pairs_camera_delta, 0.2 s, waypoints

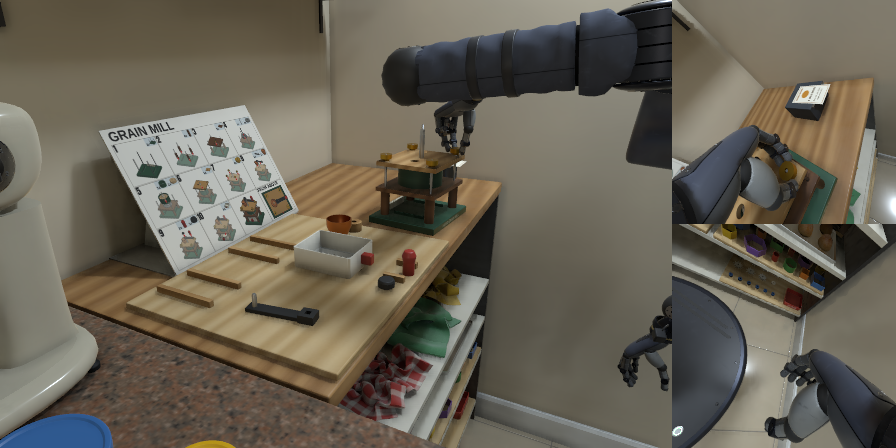R 791 405 1224, 25 97 6, -60 11 79, 60, tips 15 9 125, 21 84 126, 4 85 125, -12 85 122, -28 87 109. L 291 -185 1160, 2 94 35, 40 31 -86, 26, tips 16 -26 124, 24 -67 125, 6 -68 125, -10 -40 59, -22 -40 54. Camera 1308, -1 -94 -35

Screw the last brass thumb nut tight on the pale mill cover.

R: position x=+0 y=+1 z=+0 rotation rx=+0.0 ry=-0.4 rz=-0.1 grip=-1 thumb thumb_x=+0 thumb_y=+0 thumb_z=+0 index index_x=+0 index_y=-1 index_z=+0 middle middle_x=+0 middle_y=-1 middle_z=+0 ring ring_x=+0 ring_y=+0 ring_z=+0 little little_x=+0 little_y=+0 little_z=+0 | L: position x=+0 y=+0 z=+0 rotation rx=-0.5 ry=-34.3 rz=-12.3 grip=-5 thumb thumb_x=-1 thumb_y=-4 thumb_z=+0 index index_x=-1 index_y=+0 index_z=+0 middle middle_x=+0 middle_y=+4 middle_z=+0 ring ring_x=+0 ring_y=+0 ring_z=+7 little little_x=+1 little_y=+1 little_z=+6
